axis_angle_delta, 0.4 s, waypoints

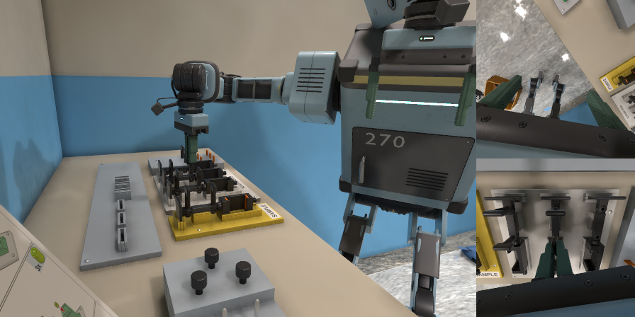R 350 -501 85, 0 0 -100, -44 -90 0, 6. L 432 -4 250, 0 0 -100, 0 -100 0, 110. Base. Camera 969 -13 300, -84 -47 -27, -49 87 2

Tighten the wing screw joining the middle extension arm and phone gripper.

right position: 0.0 0.0 0.0; rotation: 0.00 -0.01 -1.00 52.4; gripper: 0.0
left position: 0.0 0.0 -0.1; rotation: 0.87 0.48 -0.12 0.1
